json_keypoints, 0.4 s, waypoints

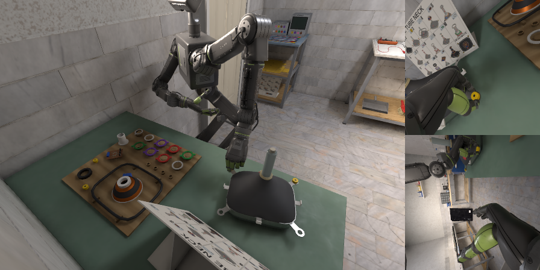R 13 256 173, -94 11 34, -12 80 -59, 96, tips 15 -12 123, 21 106 124, 4 106 125, -13 107 122, -28 104 102. L 71 616 52, 2 0 -100, -69 -72 -1, 8, tips 14 -29 124, 16 -60 126, 6 -45 63, -10 -43 56, -22 -42 51. Base. Camera 339 1089 650, -24 -75 -62, -95 32 -3
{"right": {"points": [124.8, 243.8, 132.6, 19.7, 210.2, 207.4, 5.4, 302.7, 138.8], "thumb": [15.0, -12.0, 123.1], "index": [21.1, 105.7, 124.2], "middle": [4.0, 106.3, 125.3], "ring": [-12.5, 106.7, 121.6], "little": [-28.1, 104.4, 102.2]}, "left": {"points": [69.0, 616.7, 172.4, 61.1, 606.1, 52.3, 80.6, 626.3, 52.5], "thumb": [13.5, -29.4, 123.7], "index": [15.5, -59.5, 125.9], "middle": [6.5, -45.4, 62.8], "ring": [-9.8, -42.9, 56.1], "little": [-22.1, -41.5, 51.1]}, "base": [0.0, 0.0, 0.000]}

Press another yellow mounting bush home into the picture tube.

{"right": {"points": [124.8, 244.4, 132.4, 19.7, 210.8, 207.2, 5.4, 303.3, 138.7]}, "left": {"points": [71.3, 610.0, 171.0, 65.9, 601.1, 51.1, 79.8, 615.4, 51.0], "thumb": [16.6, -42.2, 119.9], "index": [17.9, -43.8, 120.5], "middle": [6.4, -45.3, 62.7], "ring": [-9.9, -43.1, 55.9], "little": [-21.0, -41.5, 51.3]}, "base": [0.0, 0.1, 0.000]}
